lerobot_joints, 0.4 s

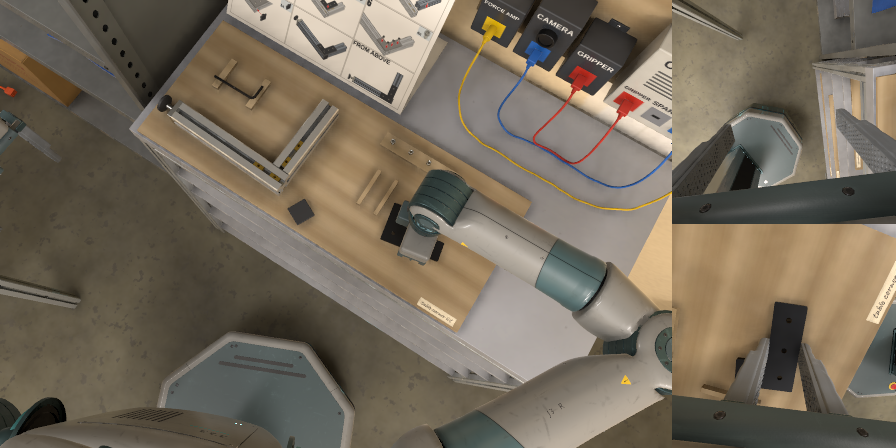R joints 87 61 -90 127 -93 89 -10, 475 -301 872, 0 0 -100, -97 23 0, 37. L joints 90 64 -62 131 -71 111 -45, 421 331 1041, 0 0 -100, 91 -42 0, 128. Torso joints 638. Base. Camera 240 -182 1867, 24 2 -97, 15 -99 1
{"right_j1.pos": 86.7, "right_j2.pos": 60.7, "right_j3.pos": -89.7, "right_j4.pos": 127.2, "right_j5.pos": -92.9, "right_j6.pos": 88.7, "right_j7.pos": -10.1, "right_grip.pos": 29, "left_j1.pos": 90.2, "left_j2.pos": 64.0, "left_j3.pos": -61.9, "left_j4.pos": 130.5, "left_j5.pos": -70.7, "left_j6.pos": 111.1, "left_j7.pos": -45.0, "left_grip.pos": 100, "t1.pos": 638.5, "forward.pos": 0.0, "left.pos": 0.0, "turn_left.pos": 0.0}

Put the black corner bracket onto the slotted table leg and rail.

{"right_j1.pos": 90.7, "right_j2.pos": 56.8, "right_j3.pos": -86.9, "right_j4.pos": 125.9, "right_j5.pos": -87.5, "right_j6.pos": 92.6, "right_j7.pos": -14.9, "right_grip.pos": 0, "left_j1.pos": 90.2, "left_j2.pos": 64.0, "left_j3.pos": -61.9, "left_j4.pos": 130.5, "left_j5.pos": -70.7, "left_j6.pos": 111.1, "left_j7.pos": -45.0, "left_grip.pos": 100, "t1.pos": 638.5, "forward.pos": -0.2, "left.pos": 0.2, "turn_left.pos": 0.0}
